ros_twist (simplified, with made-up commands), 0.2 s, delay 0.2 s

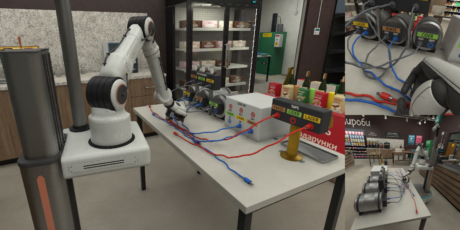R 482 564 839, -7 48 -87, 99 15 0, 1, tips 24 51 155, 25 84 157, 9 61 105, -14 57 94, -31 55 85. Base. Camera 40 -839 1362, 28 91 -32, 95 -30 -1

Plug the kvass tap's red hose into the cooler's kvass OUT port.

twist: {linear: {x: -0.006, y: 0.122, z: -0.069}, angular: {x: -0.01, y: 0.19, z: -0.04}}
gripper: {position: 0.000}
thumb: {thumb_x: 0.001, thumb_y: 0.011, thumb_z: -0.005}
index: {index_x: 0.002, index_y: -0.013, index_z: -0.010}
middle: {middle_x: 0.000, middle_y: 0.000, middle_z: -0.003}
ring: {ring_x: 0.000, ring_y: 0.000, ring_z: -0.003}
little: {little_x: 0.001, little_y: 0.001, little_z: -0.003}
cmd_vel: {linear: {x: 0.000, y: 0.000}, angular: {z: 0.00}}
